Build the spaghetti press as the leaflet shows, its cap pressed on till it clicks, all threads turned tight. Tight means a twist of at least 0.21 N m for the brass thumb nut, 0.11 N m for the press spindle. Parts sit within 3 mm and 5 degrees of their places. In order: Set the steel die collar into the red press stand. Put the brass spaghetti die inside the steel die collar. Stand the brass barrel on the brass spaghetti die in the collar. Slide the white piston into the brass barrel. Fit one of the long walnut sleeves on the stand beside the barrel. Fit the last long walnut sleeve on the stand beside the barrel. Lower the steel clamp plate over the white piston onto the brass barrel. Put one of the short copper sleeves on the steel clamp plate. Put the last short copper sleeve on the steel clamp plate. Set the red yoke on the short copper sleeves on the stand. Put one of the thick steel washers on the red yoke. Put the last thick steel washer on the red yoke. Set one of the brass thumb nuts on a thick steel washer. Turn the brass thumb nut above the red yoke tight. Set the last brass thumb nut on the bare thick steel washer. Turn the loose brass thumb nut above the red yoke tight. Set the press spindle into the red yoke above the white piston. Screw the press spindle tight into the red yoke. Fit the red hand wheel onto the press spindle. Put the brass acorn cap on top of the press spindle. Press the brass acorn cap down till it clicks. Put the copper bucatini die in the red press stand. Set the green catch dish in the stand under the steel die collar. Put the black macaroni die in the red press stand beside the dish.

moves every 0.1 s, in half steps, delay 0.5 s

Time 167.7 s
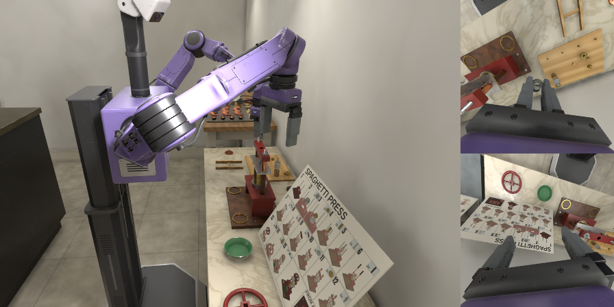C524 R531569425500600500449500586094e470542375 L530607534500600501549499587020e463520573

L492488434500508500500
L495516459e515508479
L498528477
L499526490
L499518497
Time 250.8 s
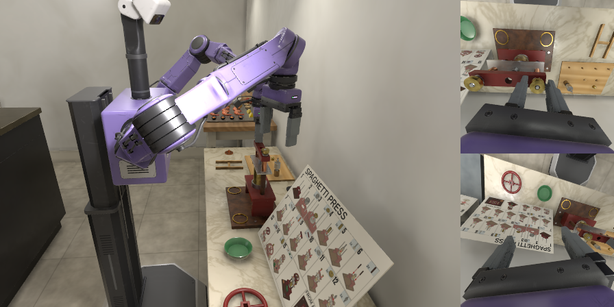C524 R531569425500600500449500586094e470543375 L527602507500600500485500599038e469523563

L499500502500548500500
L499500502500602500500
L499500502500626500500e533530556
L499500502500632500500
L499500502500634500500
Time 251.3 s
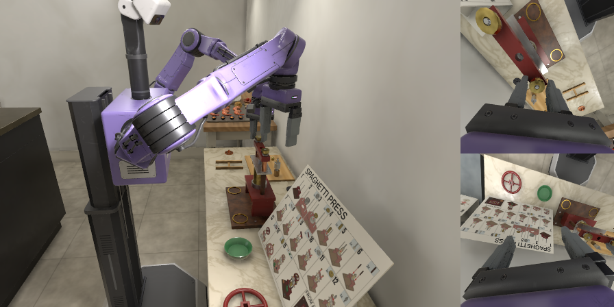C524 R530569425500600500449500586094e470543375 L528602507500600500415500553028e463518553

L500500500500634500500e535544550
L500500500500634500500
L500500500500634500500
L500500500500634500500e533550542
L500500500500634500500
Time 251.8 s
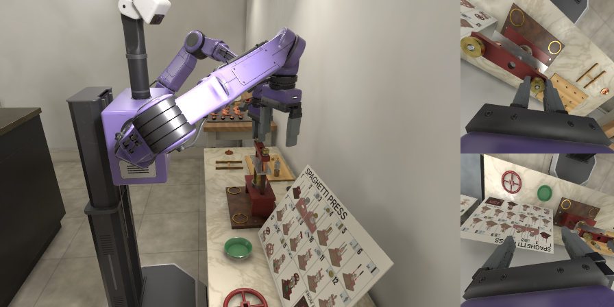C524 R531569425500600500449500586094e470543375 L528602507500600500476500597028e469523563

L500500500500634500500
L500500500500634500500e529552530
L500500500500630500500
L500500500500612500500
L500500500500592500500e518538516
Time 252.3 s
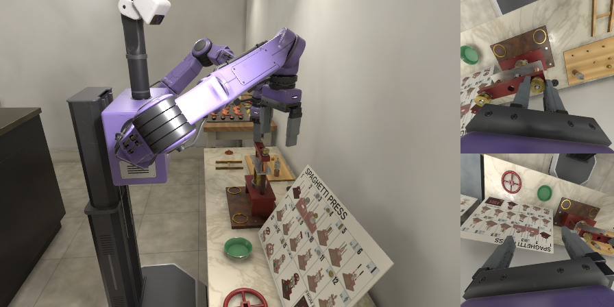C524 R531569425500600500449500586094e470543375 L528602507500600500562500578028e475532572

L500500500500574500500
L498500499500562500500
L498500499500558500500
L498500499500556500500
L498500499500554500500e512526507
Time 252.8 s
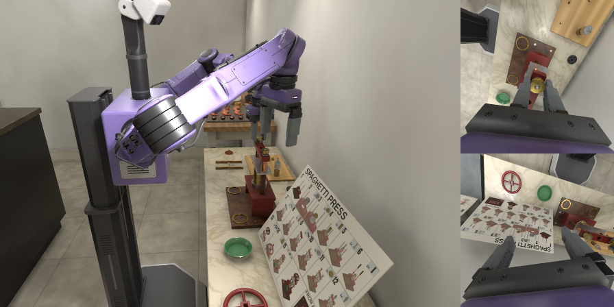C524 R531569425500600500449500586094e470543375 L528602507500600500600500507028e480541576

L498500499500554500500
L498500499500554500500
L498500499500554500500
L498500499500554500500
L498500499500554500500
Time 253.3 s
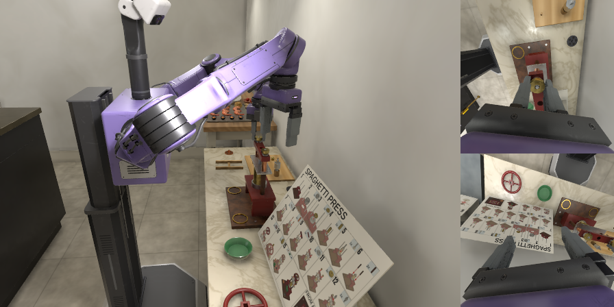C524 R531569425500600500449500586094e470543375 L528602507500600500595500470028e482545578

L498500499500554500500
L498500499500554500500e510526504
L498500499500554500500
L498500499500556500500
L498500499500556500500
